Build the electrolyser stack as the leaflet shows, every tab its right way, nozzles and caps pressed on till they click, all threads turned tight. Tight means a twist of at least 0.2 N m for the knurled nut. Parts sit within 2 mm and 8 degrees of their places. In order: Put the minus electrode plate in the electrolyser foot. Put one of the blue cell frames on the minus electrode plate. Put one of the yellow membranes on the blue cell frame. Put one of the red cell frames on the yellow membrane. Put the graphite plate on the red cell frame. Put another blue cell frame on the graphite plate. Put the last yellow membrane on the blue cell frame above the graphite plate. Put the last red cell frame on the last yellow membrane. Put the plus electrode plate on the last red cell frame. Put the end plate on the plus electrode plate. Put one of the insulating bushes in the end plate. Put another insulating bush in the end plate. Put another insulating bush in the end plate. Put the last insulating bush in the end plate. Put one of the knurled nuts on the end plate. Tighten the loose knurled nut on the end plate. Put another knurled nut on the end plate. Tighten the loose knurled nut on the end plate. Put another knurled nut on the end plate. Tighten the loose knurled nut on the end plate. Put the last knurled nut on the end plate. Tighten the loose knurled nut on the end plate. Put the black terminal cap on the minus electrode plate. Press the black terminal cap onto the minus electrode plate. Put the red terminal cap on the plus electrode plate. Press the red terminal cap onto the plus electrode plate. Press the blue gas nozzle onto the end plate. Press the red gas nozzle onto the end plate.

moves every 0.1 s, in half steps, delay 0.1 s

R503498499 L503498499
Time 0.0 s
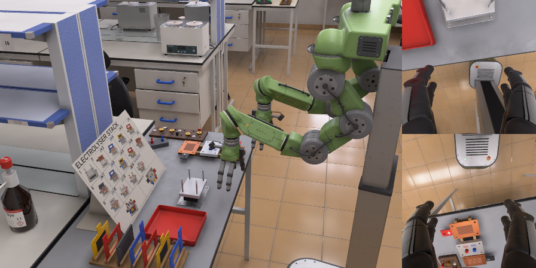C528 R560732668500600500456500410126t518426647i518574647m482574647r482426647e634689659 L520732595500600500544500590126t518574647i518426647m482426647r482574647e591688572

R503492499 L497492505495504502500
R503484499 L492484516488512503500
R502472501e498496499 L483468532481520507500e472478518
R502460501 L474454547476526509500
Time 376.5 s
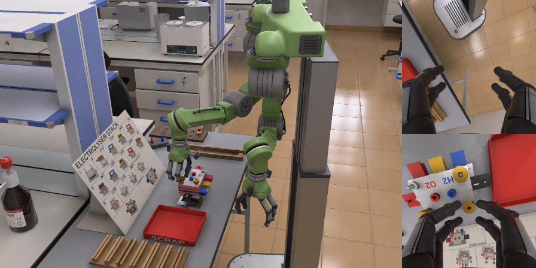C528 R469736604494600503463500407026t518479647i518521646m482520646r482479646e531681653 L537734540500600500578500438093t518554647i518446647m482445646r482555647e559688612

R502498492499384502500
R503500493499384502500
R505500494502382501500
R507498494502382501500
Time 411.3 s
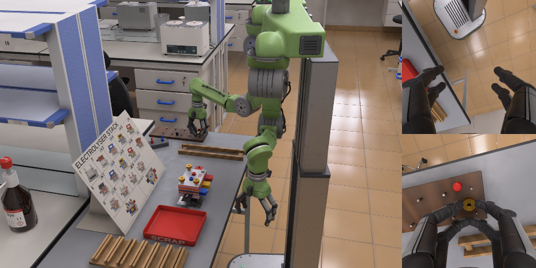C528 R486759735497600494589500454018t518484646i518518646m482506643r482495642e544698686 L537734540500600500578500438093t518554647i518446647m482445646r482555647e559687612

R501470498m500488494
R500462491503498495500i499476490r500512494
R498460477505494485500t500517493i499476490
R492466450508488468500
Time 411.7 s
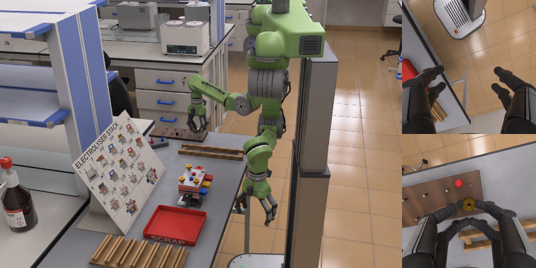C528 R486753734500600495589498455018t518483646i518518646m482506643r482495643e544696686 L537734540500600500578500438093t518554647i518446647m482445646r482555647e559687612

R490476422513482458500t500516493i499477490m500489494r500511494
R490482398516472457500t500516494i499477491m500490495
R494484380516464466500t500515494i499478491r500511495
R501484370510460478500i499478491e511470461 Le500502500
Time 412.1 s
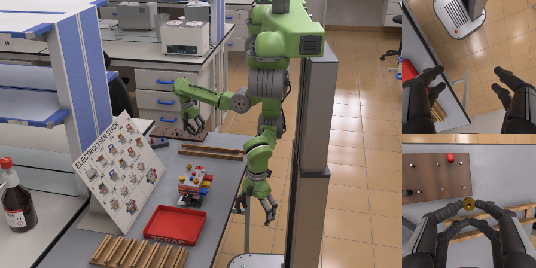C528 R484747713529595510593475472018t518483647i518518646m482506643r482495643e539690681 L537734540500600500578500438093t518554647i518446647m482445646r482555647e559687612

R506482368502458492500
R513480372492456503500
R519478374483452508500i499479491m500491496r500510495
R522474376474448508500t500514494i499479491
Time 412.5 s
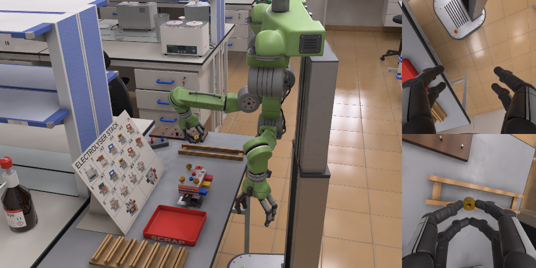C528 R485743690526595518597474499018t518483647i518518646m482506643r482495643e544687676 L537734540500600500578500438093t518554647i518446647m482445646r482555647e559687612

R525474379471446506500i499479492r500509495
R526472382469442505500i499479492
R527472385470440504500i499479492
R529472390470438504500i498479492
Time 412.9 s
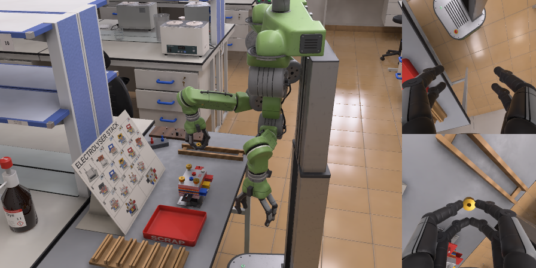C528 R490737664515599508589483542018t518483646i518518646m482506643r482495643e554685675 L538734540500600500578500438093t518554647i518446647m482445646r482555647e559687612

R531474395472436503500i498479492
R528476401474436503500i498479492
R528480407479436503500i498479491
R523484416483434503500i498479491
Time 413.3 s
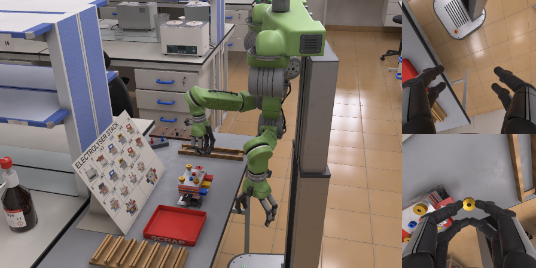C528 R496732640511599495556498583018t518483646i518518647m482506643r482495643e557685676 L538734540500600500578500438093t518554647i518446647m482445646r482555647e559687612

R520488423489432504500i498479491m500492496
R515494430495432506500i498479491r500509496
R510498441501436507500i498479491
R507502457504450506500i498479492
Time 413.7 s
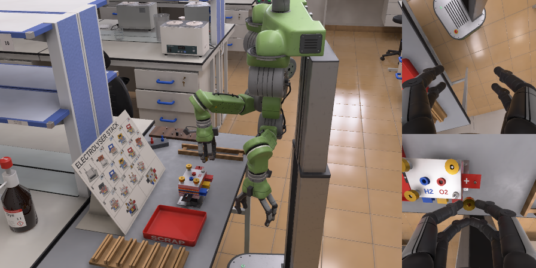C528 R499730627509599496515502599018t518483646i518518646m482507643r482495643e554686674 L537734540500600500578500438093t518554647i518446647m482445646r482555647e559687612

R504504473505466504500i498479491
R501502487501482503500i498479491
Ri498479491
Ri498479491
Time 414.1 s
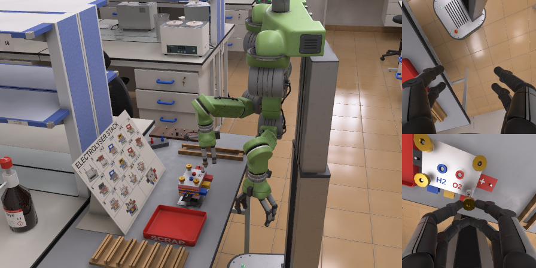C528 R499731622507600501493500600018t518483646i518518646m482507643r482495643e551688671 L537734540500600500578500438093t518554647i518446647m482445646r482555647e559687612

Ri497479491
Ri497479491
Ri497479491
Ri497479491
Ri497479491
Ri497479491
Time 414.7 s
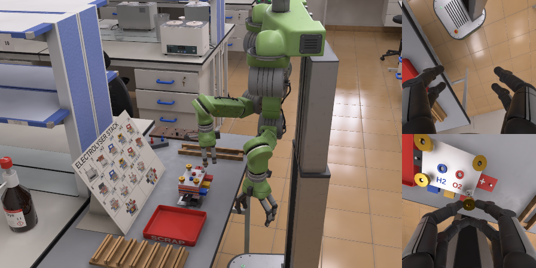C528 R499731622507600500494500600018t518483646i518518646m482507643r482495643e551688671 L537734540500600500578500438093t518554647i518446647m482445646r482555647e559687612

Ri497479491
Ri497479491
Ri497479491
R496502500i497479491
R487506500i497479491
R485510500i497479491
R489512499i497479491
R494512499t501514495i497479491
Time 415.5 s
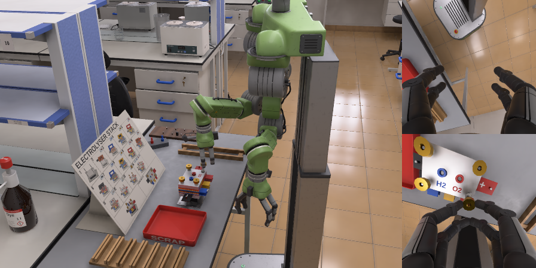C528 R497733622507600501494500600018t518483646i518518646m482507643r482495643e549689670 L537734540500600500578500438093t518554647i518446647m482445646r482555647e559687612

R498512499i496479491
R502512501i496479491
R502512501i496480492
R500508500t500514494i496481492r500508496
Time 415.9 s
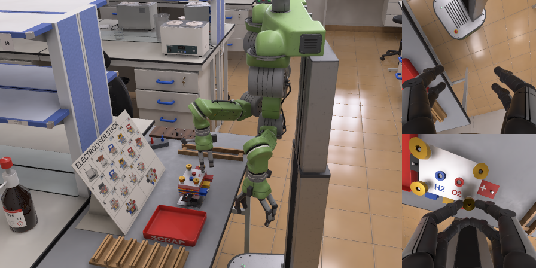C528 R496735622507600501494500600018t519483647i518517646m482507643r482495643e549690670 L537734540500600500578500438093t518554647i518446647m482445646r482555647e559687612

Ri496481492m500493496
Rt500513495i496481493m500493497
Ri496481492
Ri496480492
R500502500500508500500i496480492
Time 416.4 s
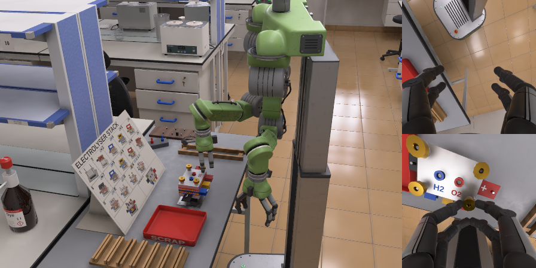C528 R497736622507600500494500600018t519483647i518518646m482507643r482495643e549691670 L538734540500600500578500438093t518554647i518446647m482445646r482555647e559687612

R501502498500524500500i496480492
R499502493500552500500i496481492
R496502489500586500500i496481492
R492502488500606500500i496481492
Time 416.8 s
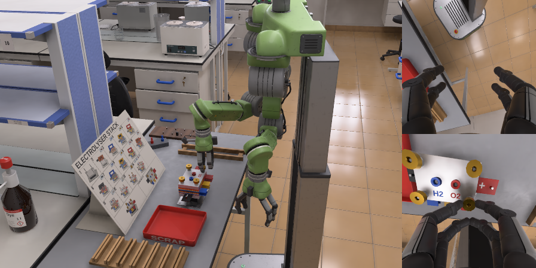C528 R496736620506600498530500595018t519483647i518518646m482507643r482495643e550689670 L538734540500600500578500438093t518554647i518446647m482445646r482555647e559687612

R491502487500614500500i496481493
R487502490500614500500i496481493
R485502493500614500500i496480492
R484502497500616500500i496480492
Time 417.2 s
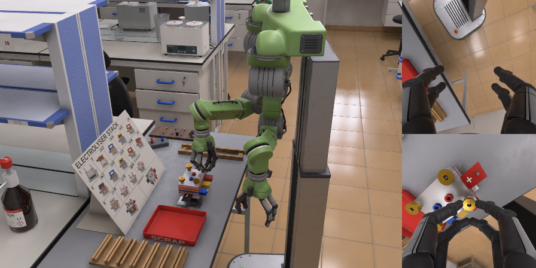C528 R494736617503600494591500542019t519483647i518518646m482507643r482495643e550686670 L538734540500600500578500438093t518554647i518446647m482445646r482555647e559687612

R483502499499616502500i496480492
R483502503499616502500i496481492
R484500506500614500500i496481492
R485502509498614499500t500512495i496481492
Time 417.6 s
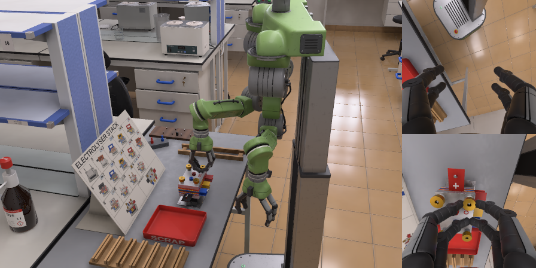C528 R491736617497600494596501470018t519484647i518518646m482507643r482495643e550684670 L538734540500600500578500438093t518554647i518446647m482445646r482555647e559687612

R488502512499614502500i496481493e502498501
R491500515499614502500i496481492e502504501
R492500516500614500500i496480492e500504500
R496502518500614500500t500513495i496480492m500492496
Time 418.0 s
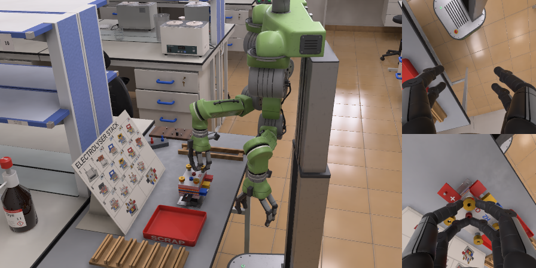C528 R488736620493600498532500405019t519484647i518518646m482507643r482495643e551683671 L538734540500600500578500438093t518554647i518446647m482445646r482555647e559688612

R499502517499612502500i496479492e500500500
R503500517499612502500i496479492e500504500
R506500516500614500500i496480492e498502499
R509502515500614500500i496479492e498500499
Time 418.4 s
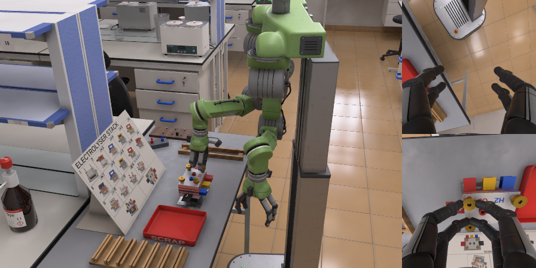C528 R488736624493600504451500413018t519484647i518518646m482507643r482495643e551682671 L538734540500600500578500438093t518554647i518446647m482445646r482555647e559688612

R512502512500614500500i496480492e500496500
R514500509500614500500i497479492e500498500
R515500507500614500500i497480492e498500499
R516500503499614502500i497480492e500502500
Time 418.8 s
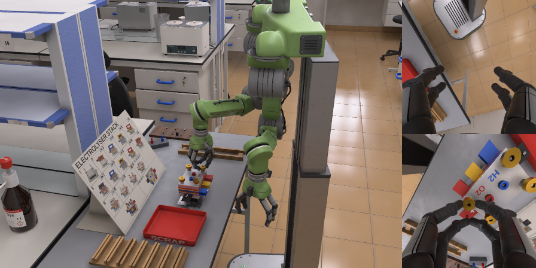C528 R491736626498600507403500477018t519483647i518518646m482507643r482495643e551682671 L538734540500600500578500438093t518554647i518446647m482445646r482555647e559688612

R515500500499614502500i497480492e500498500
R515502496500614500500i497480492e498498499
R514502493500614500500i497481492e496500498
R511500490500614500500i497481492e498498499
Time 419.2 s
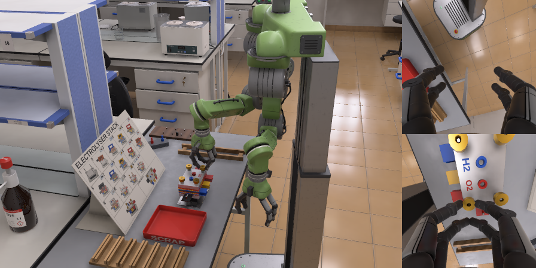C528 R495736625503600506418499557018t519483647i518518646m482507643r482495643e551682671 L538734540500600500578500438093t518554647i518446647m482445646r482555647e559688612

R510500489500614500500i497481492m500493497e498498499
R507500490500588500500i497481492
R503500495500544500500i497481492
Ri497481492
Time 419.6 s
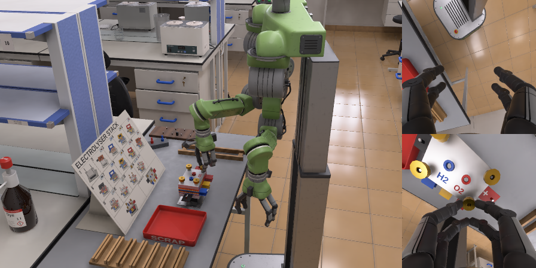C528 R496736623506600503465499594018t519483647i518518646m482507643r482495643e551681671 L538734540500600500578500438093t518554647i518446647m482445646r482555647e559687612

Ri496481493
Ri496481493
R499500502500498500500t500507498i498490497m500496499r500504499
R498500504500492500500t500499500i500499500m500499500r500501500
R499500506500482500500i500501500m500501500r500499500
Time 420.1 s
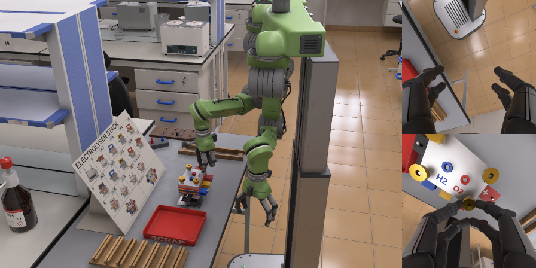C528 R496736623506600503464500593019t519482647i518518646m482507643r482495643e551681671 L538734540500600500578500438093t518554647i518446647m482445646r482555647e559687612

R497500505500470500500t500499500i500502500m500502500r500498500e500510500
R494500504500444500500t500499500i500502500m500502500
R486500502500410500500t500498500i500503500m500503500r500497500
R485500500500388500500t500497500i500503500m500503500r500497500
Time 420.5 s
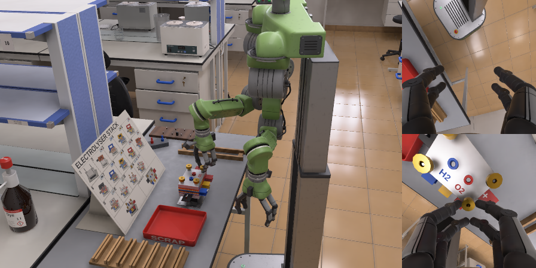C528 R496736624505600504443500582023t519480647i518520647m482509643r482493643e550683671 L538734540500600500578500438093t518554647i518446647m482445646r482555647e559688612

R487500500500380500500t500499499i500501499m500505500r500495500
R491500500500378500500i500499500m500507502r500491502
R491500500500378500500i500499500m500507502r500491502
R492500498500380500500m500506502r500492502
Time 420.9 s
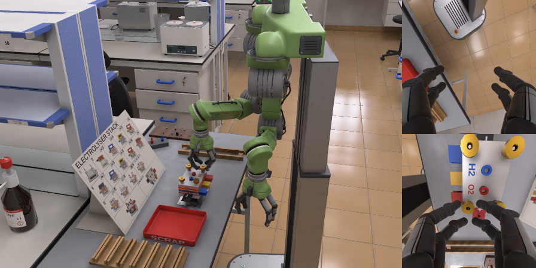C528 R492736624500600507401500511027t519478647i518521646m482514644r482488644e549687669 L537734540500600500578500438093t518554647i518446647m482445646r482555647e559688612

R492500498502380501500
R494498495502378501500m500503501r500497501
R494498493501378498500r500498501
R497500492501378498500
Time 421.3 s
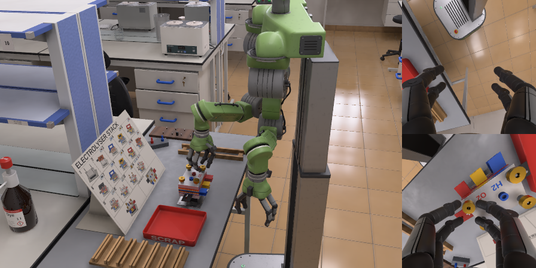C528 R490736623494600505429500430026t519479646i518521646m482519646r482480646e550692670 L537734540500600500578500438093t518554647i518446647m482445646r482555647e559688612

R499500493500380500500
R500500491500380500500
R502500492500378500500
R505500494500378500500
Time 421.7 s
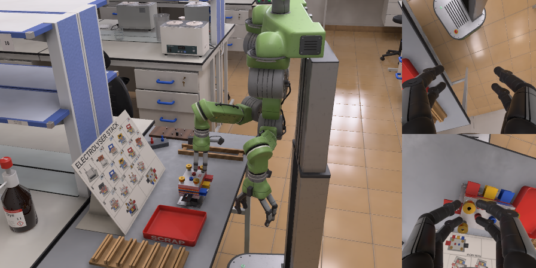C528 R490736621493600499521500402026t519479646i518521646m482521646r482479646e550697670 L537734540500600500578500438093t518554647i518446647m482445646r482555647e559688612

R506498492500380500500
R508500493502380501500
R509500495502378501500
R510500498501378498500
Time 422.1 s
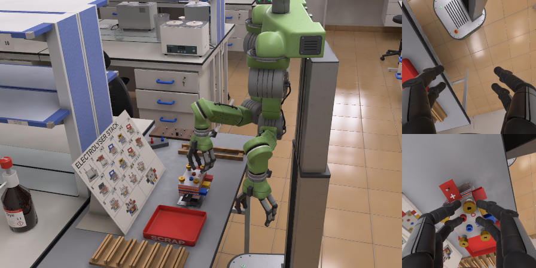C528 R491736619496600494584500445026t519479646i518521646m482521646r482479646e549699669 L537734540500600500578500438093t518554647i518446647m482445646r482555647e559688612

R509498500501380498500e495490497
R510500502500380500500
R511500505500378500500
R508500506500378500500
